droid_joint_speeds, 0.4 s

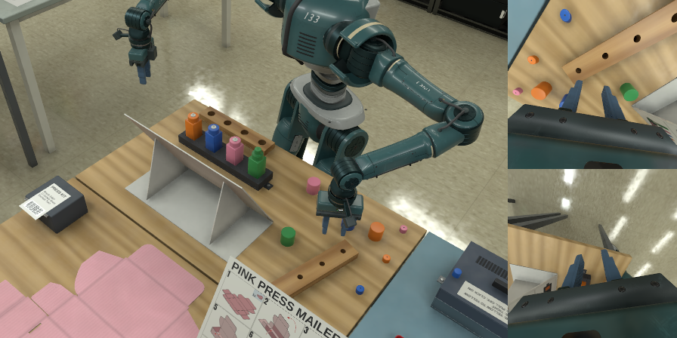R joints 93 53 -103 91 -88 78 77, 498 -299 1012, 0 2 -100, -64 -77 -1, 33. L joints 100 103 -118 115 -100 75 -112, 280 485 961, -1 0 -100, 82 -58 -1, 37. Torso joints 497. Base. Camera 934 1147 2050, -37 -61 -70, -88 48 4

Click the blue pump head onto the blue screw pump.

[0.00, 0.00, 0.00, 0.00, 0.00, 0.01, 0.00, 0.70, -0.16, -0.08, -0.13, -0.89, 0.30, -0.39, -0.84, 0.66, -0.003, 0.000, 0.000, 0.000]
